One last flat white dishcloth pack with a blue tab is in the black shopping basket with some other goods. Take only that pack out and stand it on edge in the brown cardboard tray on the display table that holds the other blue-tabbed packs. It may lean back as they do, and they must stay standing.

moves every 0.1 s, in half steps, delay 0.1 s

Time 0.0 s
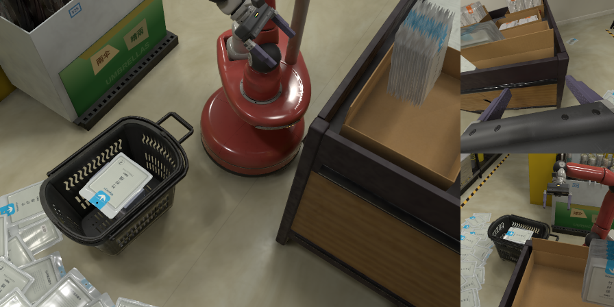C559 R541720459575553460452500412110e525714560

hold
R488510497501502503500
R471526494500502507497
R450546491500504512500
R431564486500506516500
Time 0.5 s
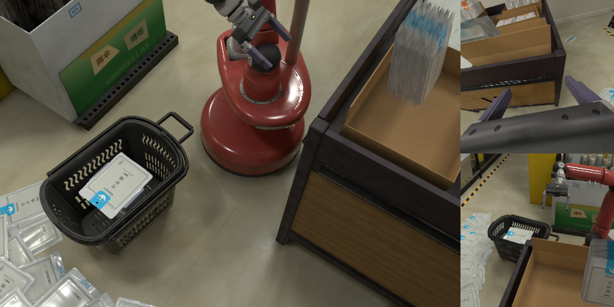C559 R538723458573555459452499413107e526714560

R416576484499510518500
R413580482499510521495
R410582483499510521500
R410582483499508521500
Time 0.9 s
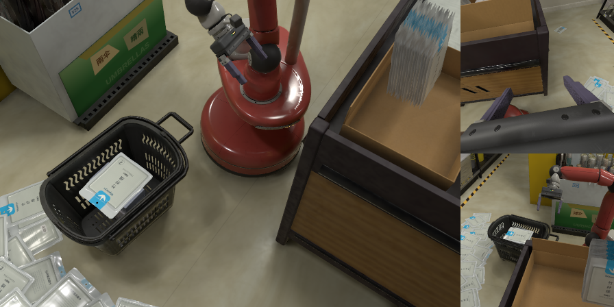C559 R521739455562564455447492416102e526713558

R410582483499508521500
R412580484501510522496
R412580484501510522500
R411582486499510521500e501492452
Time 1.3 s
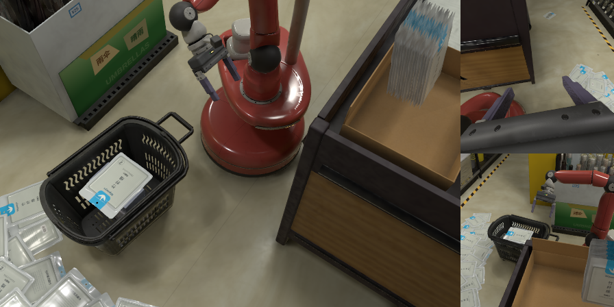C559 R502755452550572451444484419098e527711550

R411582488498510522500e503492445
R412584491498510522495e509494435
R414584492500510523500e515494418
R415586493500510523500
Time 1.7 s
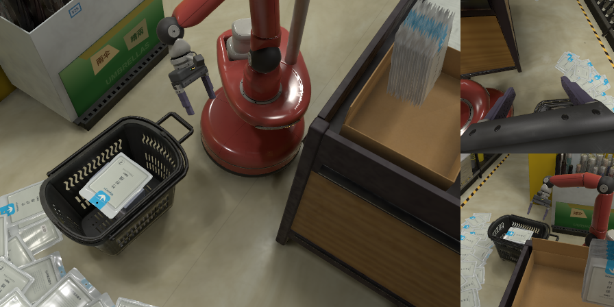C559 R484773450535577448441475423093e528710538

R415586498500510523500
R417588501500510523495
R418588504500510523500
R419588507498512522500
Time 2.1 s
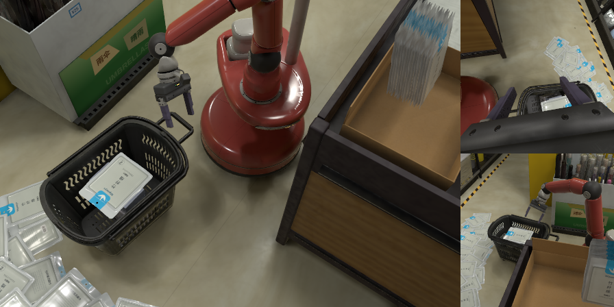C559 R467791450519582446441465427088e531711515

R419588510497512524500
R422590513499510525495
R424590517499510525500
R427590521499512525500
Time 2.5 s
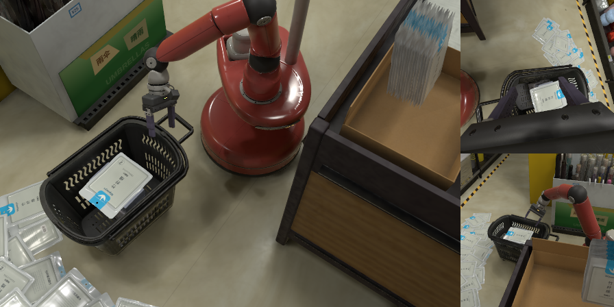C559 R450809453501583445443455432083e526716497

R430590523499512525500
R432590524499510525495e447544445
R431590526499510525500
R431590526499512525497
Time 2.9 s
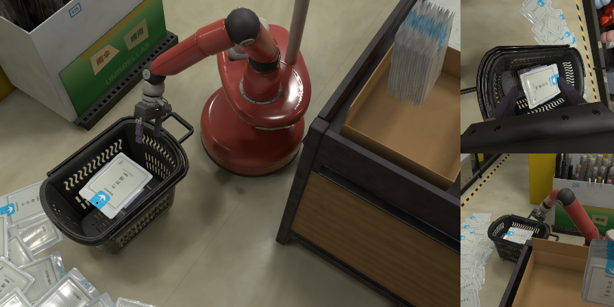C559 R435829458482582445446445436078e515724486

R433588525499512525500
R434584523499510525500
R443572521498508522500e446572454
R455556517499506518500
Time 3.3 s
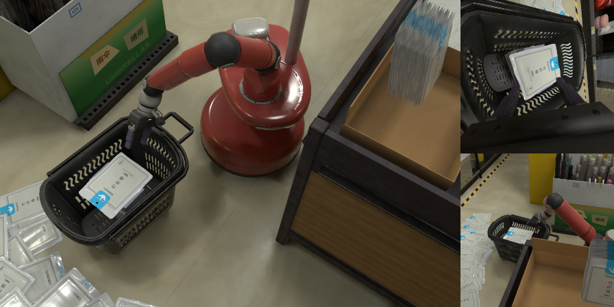C559 R421847463465577447451436440075e501737476

R473534510498504511500
R489512503500502504500
hold
hold
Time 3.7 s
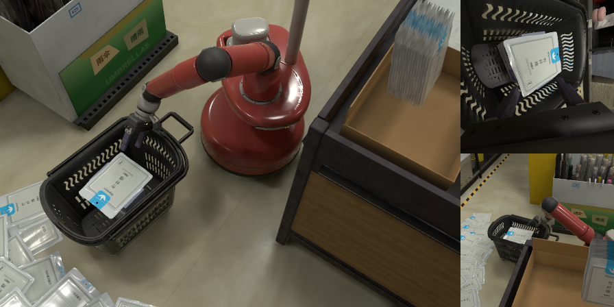C559 R417854465459574448454433441075e495746471

hold
hold
hold
R502496501
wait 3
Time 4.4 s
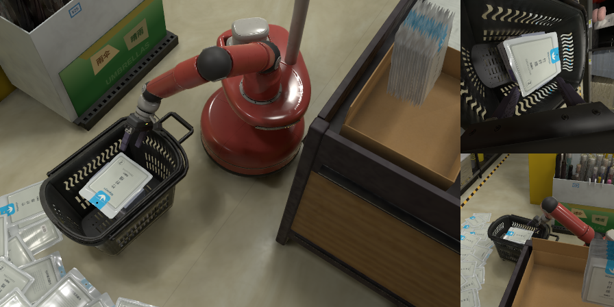C559 R417853465459575448454433441075e495746471

R502516497
R503534490
R504554486
R505560484
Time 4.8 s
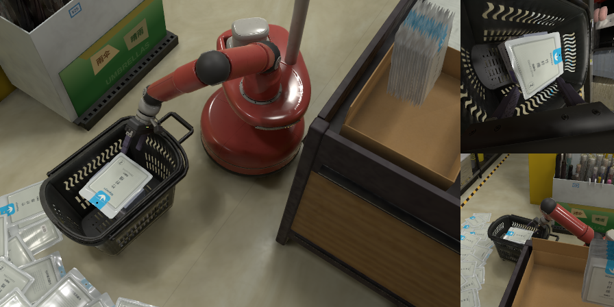C559 R417858463459575448454433441075e494748469

R503562483497498501500
R499556483496498502500
R493548481494500506500
R489540479494500506500
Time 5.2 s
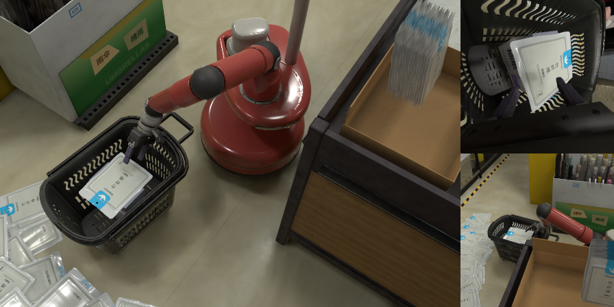C559 R417870460459573446455432442075e490759464

R487534483492500505500
R487530483492500505500
R489528484492500505500
R490522485494500506500
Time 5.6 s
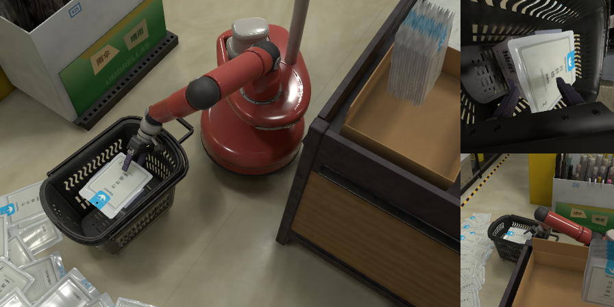C559 R414878456456569443458428446075e487768461

R494514491
hold
hold
R501496503500500500460
R502498501500500500460
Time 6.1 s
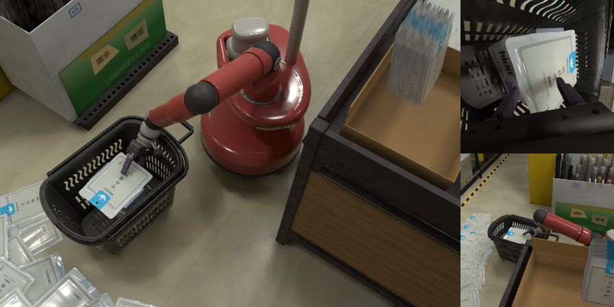C559 R413881454455567441459426447075e485772460

R502498501500500500460
R500498500500500500460
R499498502499500502460
R500498500499500502490
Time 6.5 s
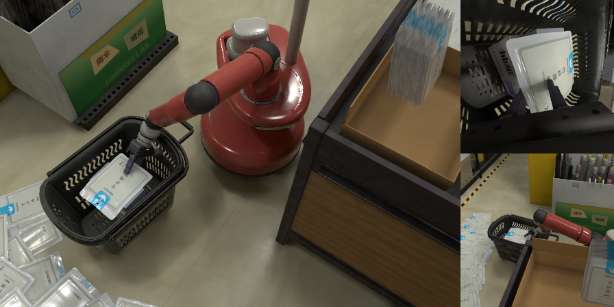C559 R413880454455567441459426447032e485772460

R502500501500500500491
R500498500500500500495
hold
hold
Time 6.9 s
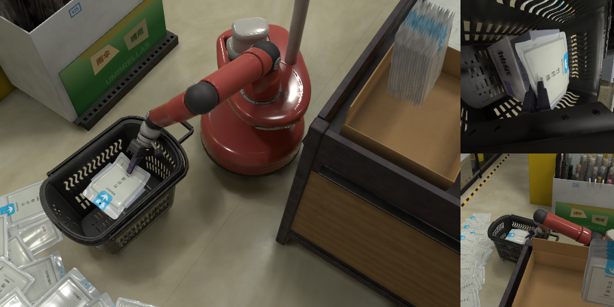C559 R413880454454567441460425447004e485773460

hold
hold
hold
hold
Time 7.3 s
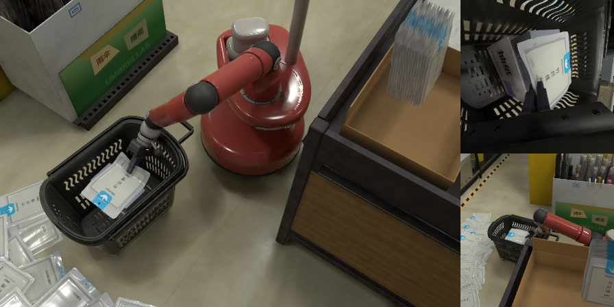C559 R413880454454566441460425447002e485773460

R502480501
R502460501
R500442500
R500436500
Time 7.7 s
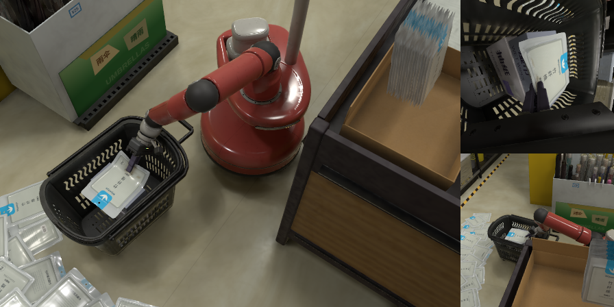C559 R413877454454566441460425447002e486769461

R499428502
R499422502
R500416500
R500410500
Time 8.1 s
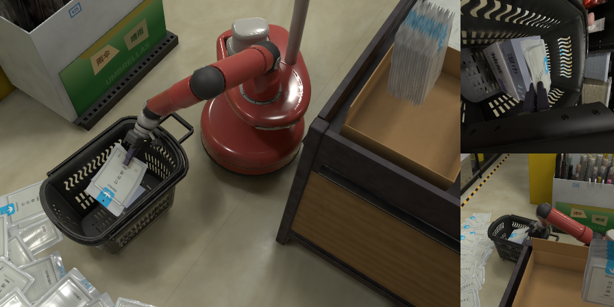C559 R413863454454567441459425447002e491757465

R500406500
R499402502
R500400500e542434539
R500398500e542436542
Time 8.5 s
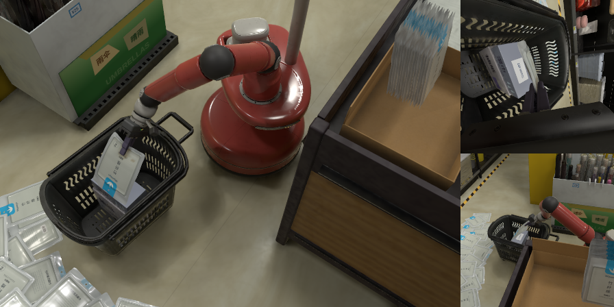C559 R413844454454567441460425447002e498743472

R500398500e542440546
R499402502
R500418500
R500436500
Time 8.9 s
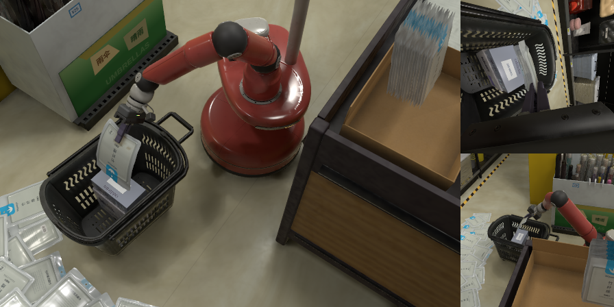C559 R413824454454567441459425447002e507730481

R500464500
hold
hold
R502498501
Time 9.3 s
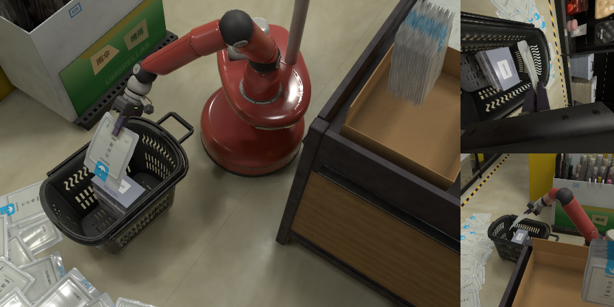C559 R412815454454567441459425447002e510726486

hold
R502492501
R502474501
R500450500
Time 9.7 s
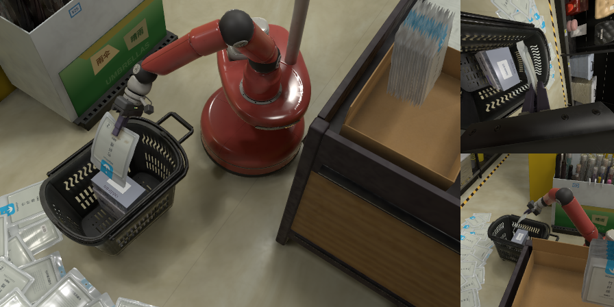C559 R412815454454567441459425447002e511726486

R499422502
R502404501
R507390497e540470543
R516390489498498499500e543472540
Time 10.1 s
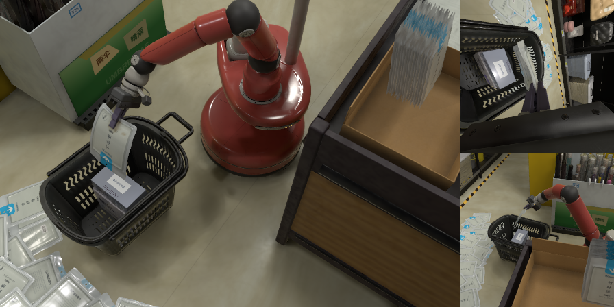C559 R412801454454567441459425447002e516720493

R531394479498494499500e544474543
R544400470497492501500
R555406463497492501500
R560412459497490501500
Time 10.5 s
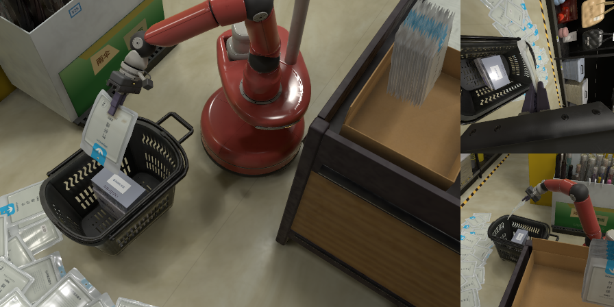C559 R418780450456566439461425447002e525715502

R564416457497490501500
R566418453496490502500
R570420454496488502500
R571422452497488501500
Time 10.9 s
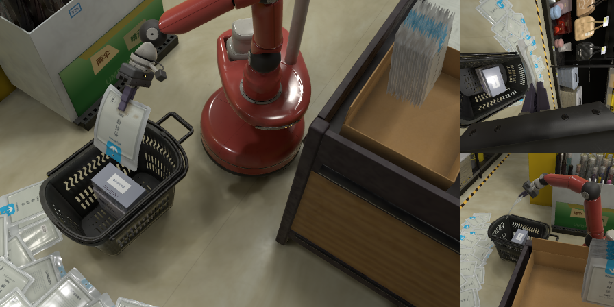C559 R430762441460565435465424445002e532711515

R572426450496488500500
R573428448496488500500
R572428450496488502500
R575428449496488502500
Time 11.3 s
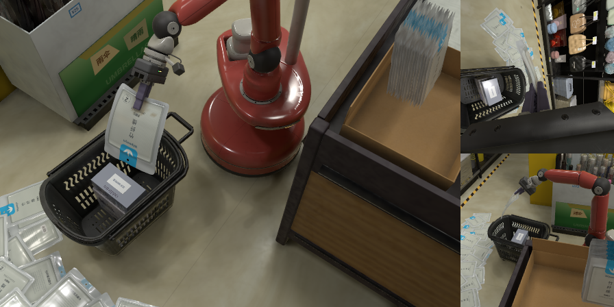C559 R445747430465563430470422445002e529709530

R576430448496488502500
R576432448497488501500
R576432448496488500500
R577432446496486500500
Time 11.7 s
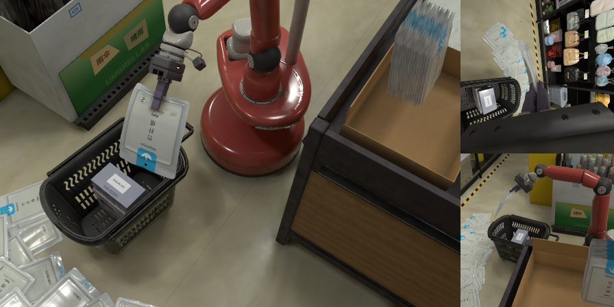C559 R460733419470561427476421444002e530709531

R577432446496486502500
R577432446496488502500
R578432449495488501500
R575434449496488500500
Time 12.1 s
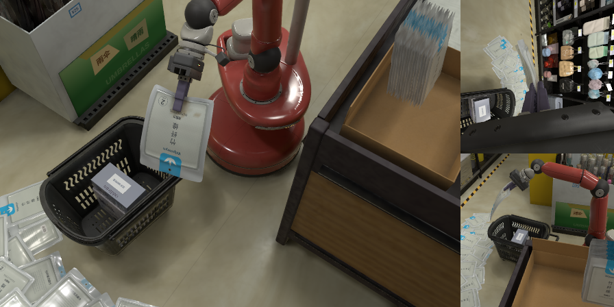C559 R476719408476559423482419444002e533709524

R576432448496486500500
R578434449497486501500
R580434453496486502500
R583434459495484501500
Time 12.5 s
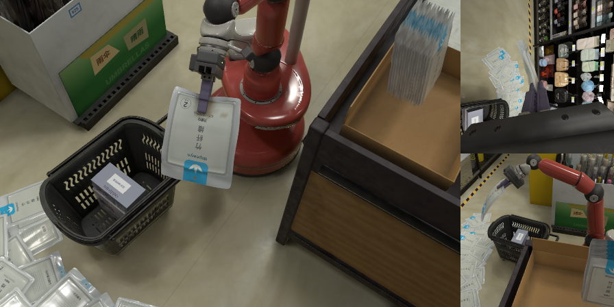C559 R491705397484557420487418444002e538711512

R588436467496482500500
R594440475497478501500
R601446484497476501500
R604452495497472501500
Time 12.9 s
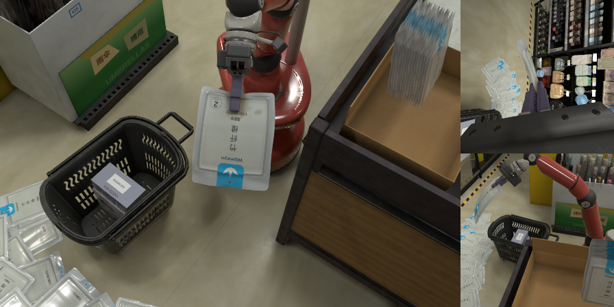C559 R510693389493555417495417445002e541714500

R607458509497470501500
R608464518499468502500
R611472529500466500500
R607480539500466500500
